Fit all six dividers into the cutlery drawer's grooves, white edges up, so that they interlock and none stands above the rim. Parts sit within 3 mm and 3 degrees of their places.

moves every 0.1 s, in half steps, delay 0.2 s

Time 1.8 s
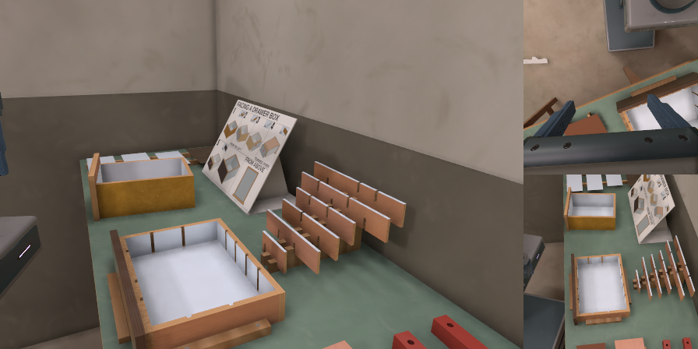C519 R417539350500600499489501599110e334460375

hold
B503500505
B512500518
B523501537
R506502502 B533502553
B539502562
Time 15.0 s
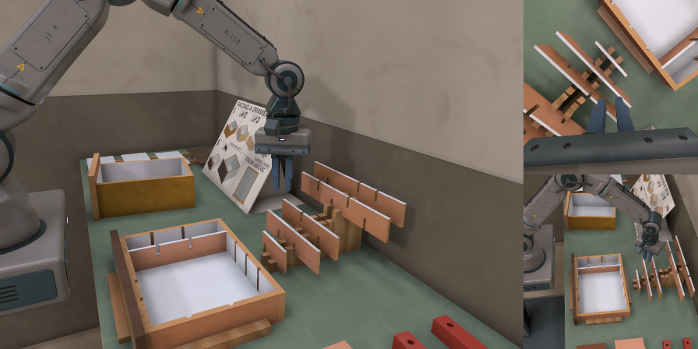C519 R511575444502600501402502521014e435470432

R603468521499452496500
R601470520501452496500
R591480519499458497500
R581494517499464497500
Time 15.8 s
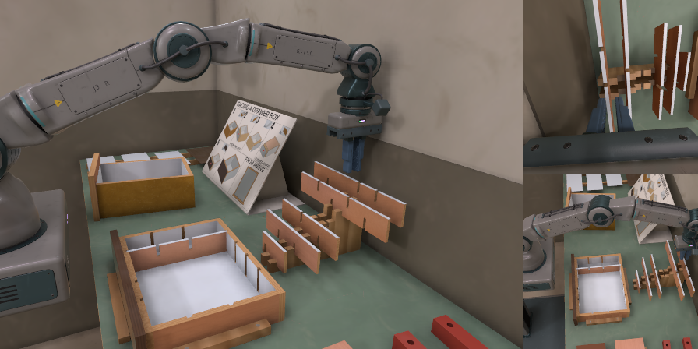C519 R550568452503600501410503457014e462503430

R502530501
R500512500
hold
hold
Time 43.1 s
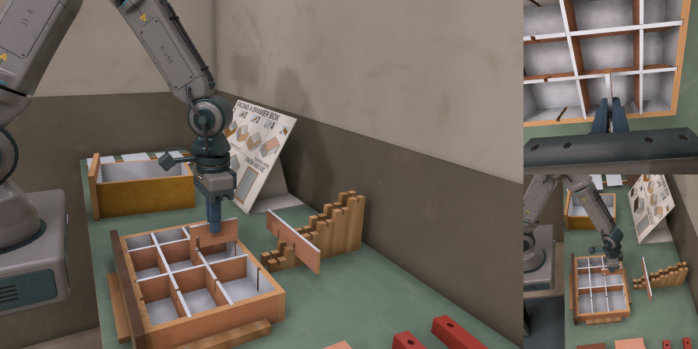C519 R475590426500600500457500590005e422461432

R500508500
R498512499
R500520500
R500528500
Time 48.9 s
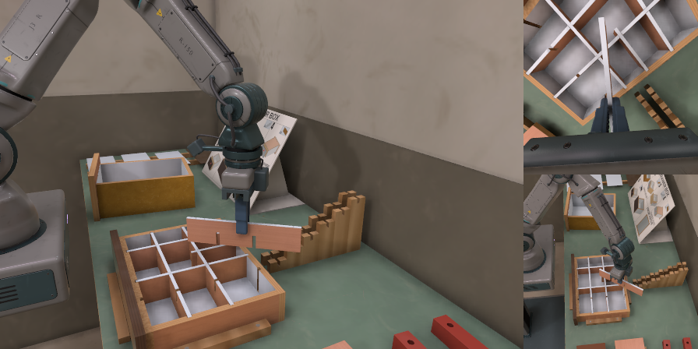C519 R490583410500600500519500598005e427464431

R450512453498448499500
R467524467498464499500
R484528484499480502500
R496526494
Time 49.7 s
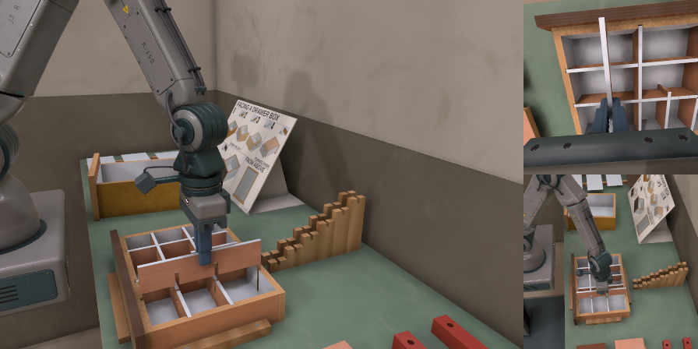C519 R474589394499600499457500590005e426460417

hold
R500500500
hold
R500502500
R501504498
R501506498
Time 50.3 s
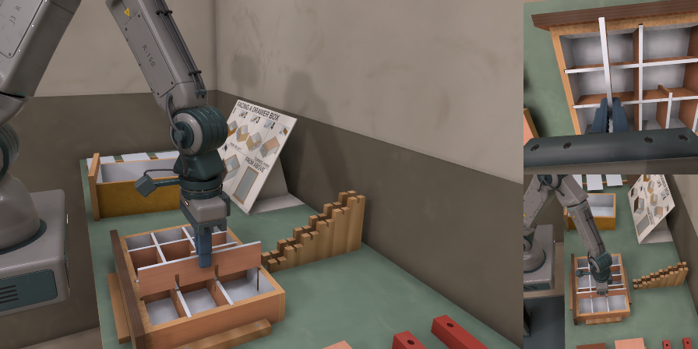C519 R474590394500600499457500590005e426460417

R500506500
R500508500
R500512500
R500520500
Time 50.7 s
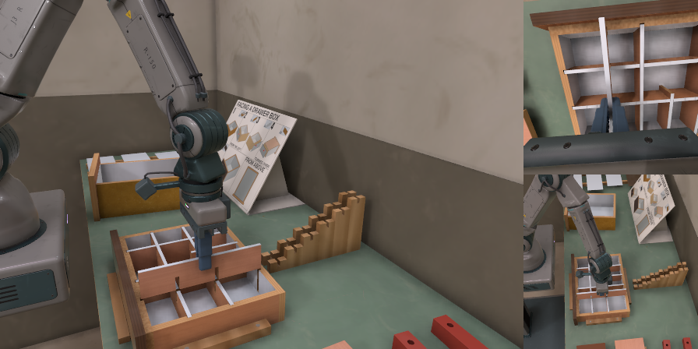C519 R474591394499600499457500590005e428461417

R500528500
R500534500
R500536500e530520500
R500534500e527520501
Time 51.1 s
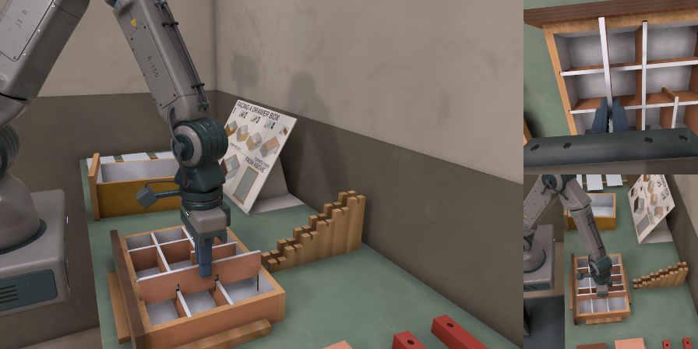C519 R474596394499600499457500590005e431463416

R500526500
R500518500
R500512500
hold
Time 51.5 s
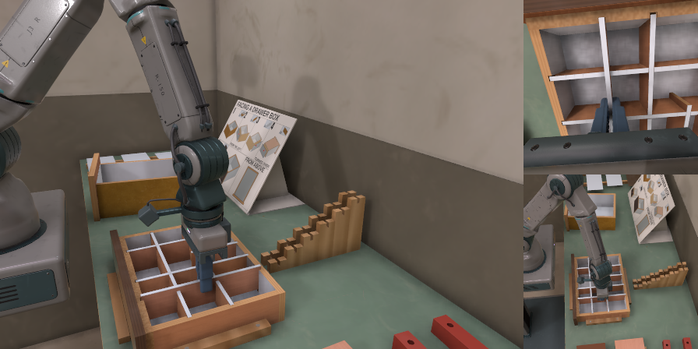C519 R474602394499600499457500590005e437467416

hold
R502502501500500500540
R500502500500500500540
R500500500500500500540
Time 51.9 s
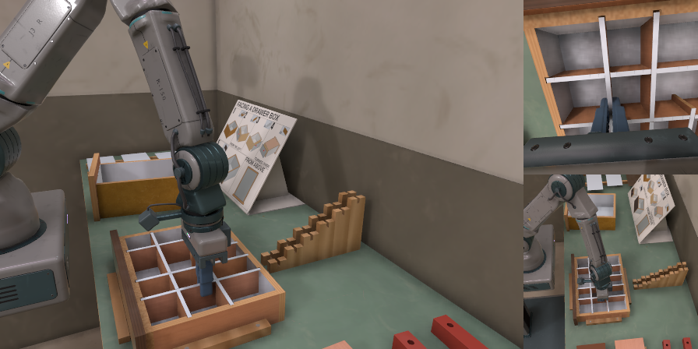C519 R474604394499600499457500590005e438468416

R500498500500500500524
hold
hold
R500496500
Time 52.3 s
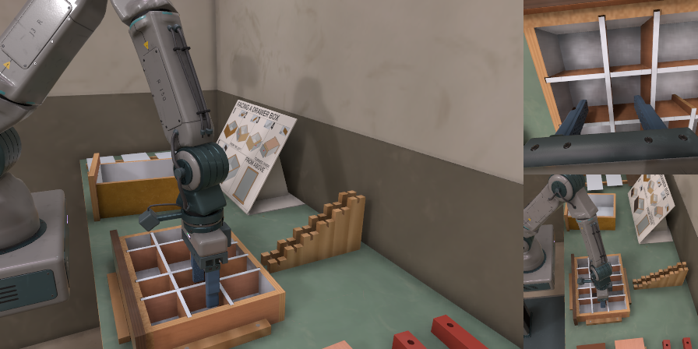C519 R474605394499600499457500590070e438468416

R500474500
R500450500
R498430499
R498420499
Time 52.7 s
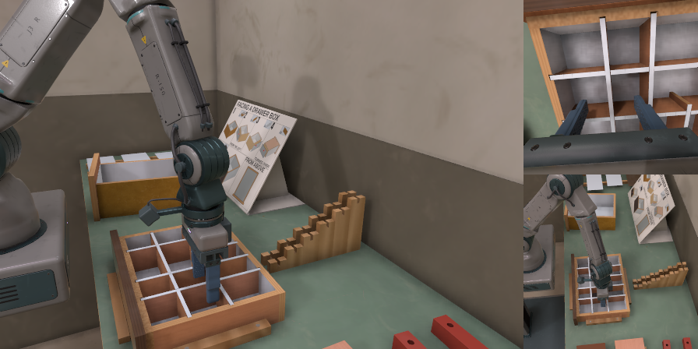C519 R474601394499600499457500590070e436467416

R498418499500500500500
R498418499
R500422500
R500428500
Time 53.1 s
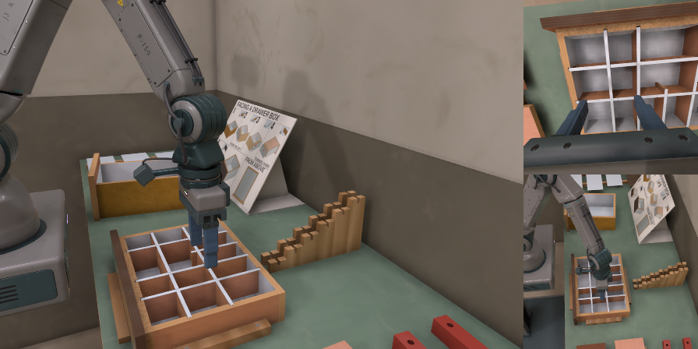C519 R474583394500600500457500590070e423459417

R500444500
R500460500
R500478500
hold
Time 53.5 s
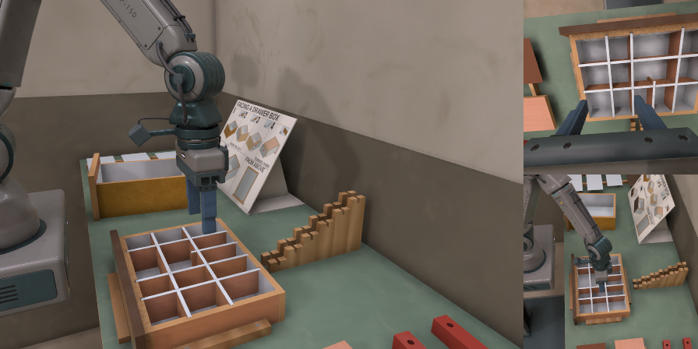C519 R474569394500600499457500590070e411453415

hold
hold
hold
hold
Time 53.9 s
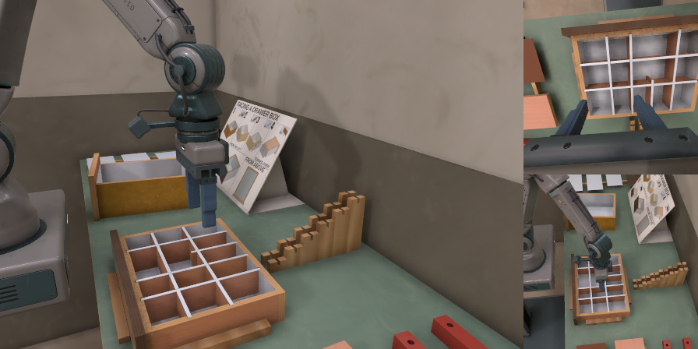C519 R474567394500600499457500590070e409452414

hold
hold
hold
hold
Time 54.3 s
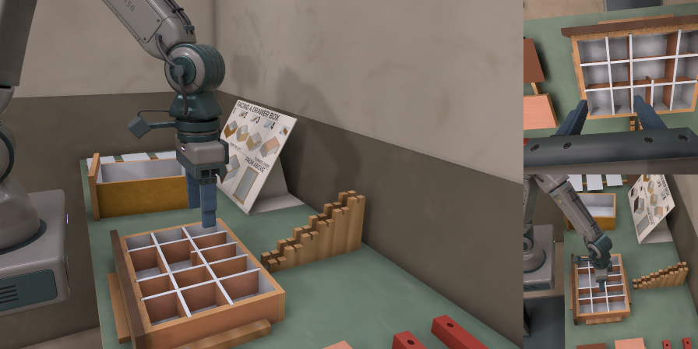C519 R474567394500600499457500590070e409452414

hold
hold
hold
hold
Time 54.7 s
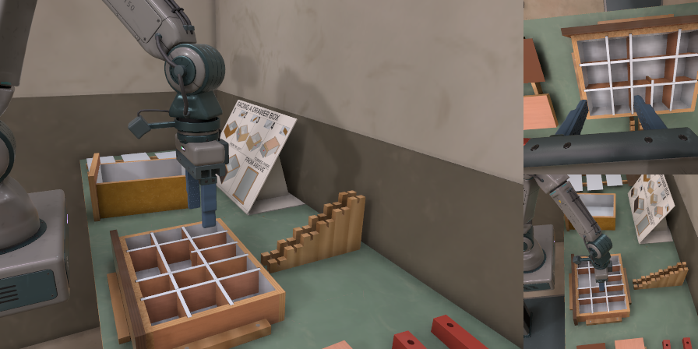C519 R474567394500600499457500590070e409452414

done
